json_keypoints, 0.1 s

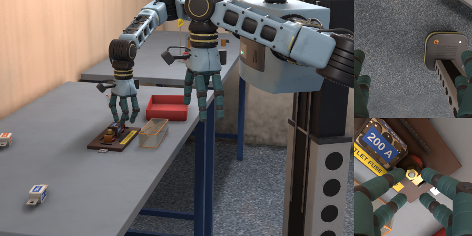R 446 -238 902, 0 0 -100, 36 -93 0, 18, tips 19 -17 131, 19 17 131, -19 16 131, -19 -16 131. L 362 359 1106, 0 0 -100, 0 -100 0, 112, tips 19 66 131, 19 -66 131, -19 -66 131, -19 66 131. Base. Camera 710 1543 1466, -23 -93 -30, -97 24 0
{"right": {"points": [446.3, -237.4, 1021.7, 439.6, -220.1, 901.7, 453.1, -255.2, 901.7], "thumb": [18.8, -16.7, 130.9], "index": [18.6, 17.1, 131.0], "middle": [-18.6, 16.4, 130.9], "ring": [-18.6, -16.3, 130.9]}, "left": {"points": [362.2, 359.2, 1225.9, 362.0, 293.4, 1105.8, 362.0, 425.1, 1105.9], "thumb": [18.6, 66.1, 131.0], "index": [18.6, -66.1, 131.1], "middle": [-18.6, -66.1, 131.1], "ring": [-18.6, 66.1, 131.0]}, "base": [0.0, 0.0, 0.000]}

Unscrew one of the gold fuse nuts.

{"right": {"points": [444.6, -233.0, 1020.7, 442.8, -214.6, 900.6, 446.3, -251.8, 900.7], "thumb": [18.8, -16.6, 130.9], "index": [18.6, 17.4, 130.9], "middle": [-18.6, 17.0, 131.1], "ring": [-18.6, -16.6, 131.0]}, "left": {"points": [362.0, 358.9, 1225.8, 361.9, 293.2, 1105.8, 361.9, 424.9, 1105.9]}, "base": [0.0, 0.2, 0.000]}
